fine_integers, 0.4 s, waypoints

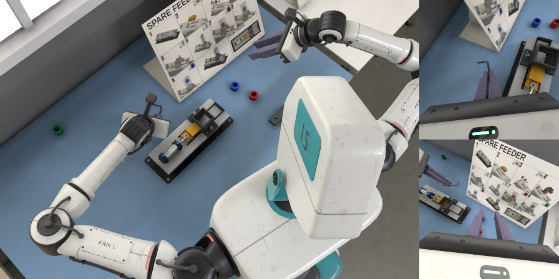R 492 -242 219, 53 37 -76, 58 -82 0, 32. L 521 89 55, 39 -39 -83, -71 -71 0, 5. Base. Camera 0 277 1197, 30 -24 -92, -53 -85 4
49183,-24217,21891,-26430,-8383,-9697,3230,52101,8859,5503,25940,-10784,7869,456,0,0,0

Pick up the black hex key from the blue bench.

49177,-24222,21884,-26435,-8384,-9695,3230,51978,9012,7943,26016,-10653,7951,43,-48,10,-3
